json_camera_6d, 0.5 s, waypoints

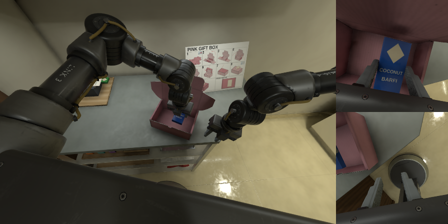R 192 107 549, -20 50 84, 90 43 -5, 40. L 65 7 656, 10 37 93, 93 31 -22, 56. Base. Head 11 54. Camera 652, 0 -58 -81
{"right": {"position": [0.192, 0.107, 0.549], "rotation": [0.382, -0.751, 0.538, 0.903, 0.427, -0.046], "gripper": 0.040}, "left": {"position": [0.065, 0.007, 0.656], "rotation": [0.366, -0.877, 0.310, 0.926, 0.309, -0.219], "gripper": 0.056}, "base": [0.000, 0.000, 0.000], "head": [0.200, 0.948]}

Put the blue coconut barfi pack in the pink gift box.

{"right": {"position": [0.191, 0.106, 0.550], "rotation": [0.382, -0.755, 0.533, 0.905, 0.424, -0.049], "gripper": 0.040}, "left": {"position": [0.063, 0.058, 0.718], "rotation": [0.366, -0.878, 0.310, 0.926, 0.309, -0.219], "gripper": 0.046}, "base": [0.000, 0.000, -0.001], "head": [0.198, 0.948]}
